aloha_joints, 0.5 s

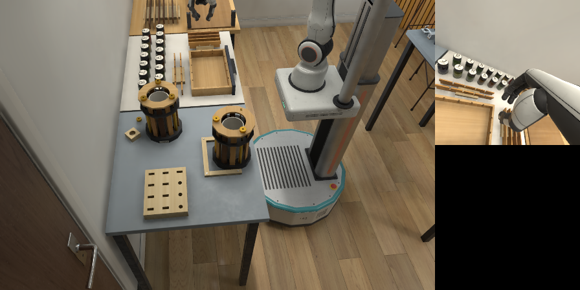R joints 42 0 111 13 41 -47, 517 -324 1098, 1 0 -100, 94 -35 1, 31, tips 21 40 176, 34 92 178, 9 93 178, -14 57 94, -30 56 84. Torso joints 528. Base. Camera 592 1177 1950, -6 -63 -77, -100 10 0
[0.741, 0.002, 1.944, 0.221, 0.710, -0.828, 0.23, 0.021, 0.040, 0.176, 0.034, 0.092, 0.178, 0.009, 0.093, 0.178, -0.014, 0.057, 0.094, -0.030, 0.056, 0.084, 0.528, 0.000, 0.000, 0.000]

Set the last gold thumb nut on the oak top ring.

[0.656, 0.052, 1.927, 0.301, 0.707, -0.954, 0.28, 0.022, 0.037, 0.176, 0.034, 0.096, 0.178, 0.009, 0.096, 0.178, -0.014, 0.057, 0.093, -0.030, 0.056, 0.084, 0.528, 0.000, 0.000, 0.000]
